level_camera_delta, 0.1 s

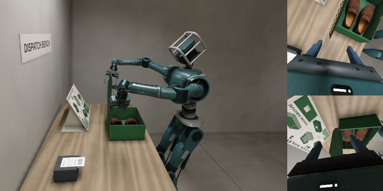R -260 425 1689, -9 86 -50, 95 21 21, 90. L -119 449 1092, -19 89 42, 91 -1 42, 80. Base. Camera 733, 3 29 96, 99 -10 0

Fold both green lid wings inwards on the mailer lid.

R508512483500500500500 L493505517
